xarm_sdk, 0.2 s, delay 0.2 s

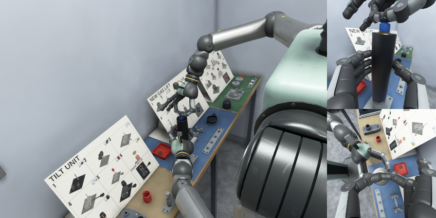R 513 -176 281, 10 57 -82, 99 -16 1, 0, tips 0 -8 127, 23 85 142, 0 3 129, -23 89 140. L 506 -175 196, 51 -86 0, -86 -51 0, 42, tips 0 31 144, 23 -28 146, 0 -29 146, -23 -28 146. Base. Camera 71 464 828, 53 -65 -54, -81 -57 -12
right.set_servo_cartesian([513.0, -175.8, 280.8, 179.5, -35.1, 81.3])
right.set_gripper_position(0)
right.move_thumb(0.0, -7.5, 126.6)
right.move_index(23.0, 85.0, 141.5)
right.move_middle(0.0, 3.4, 129.0)
right.move_ring(-23.0, 88.6, 139.7)
left.set_servo_cartesian([506.1, -174.8, 196.1, -39.9, -89.7, 160.7])
left.set_gripper_position(286)
left.move_thumb(0.0, 31.4, 144.4)
left.move_index(23.0, -28.4, 145.9)
left.move_middle(0.0, -28.7, 146.4)
left.move_ring(-23.0, -28.5, 145.8)
base.move(0.0, 0.0, 0.0)

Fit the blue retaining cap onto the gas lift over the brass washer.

right.set_servo_cartesian([512.5, -175.6, 292.6, 179.7, -35.1, 81.2])
right.move_thumb(0.0, 13.2, 110.6)
right.move_index(23.0, 78.5, 145.1)
right.move_middle(0.0, -27.7, 99.5)
right.move_ring(-23.0, 84.4, 142.9)
left.set_servo_cartesian([506.8, -174.6, 195.9, -62.0, -89.7, 182.9])
left.set_gripper_position(186)
left.move_thumb(0.0, -9.5, 125.4)
left.move_index(23.0, -3.4, 137.8)
left.move_middle(0.0, -5.3, 139.4)
left.move_ring(-23.0, -3.1, 137.1)
base.move(0.1, -0.1, 0.0)
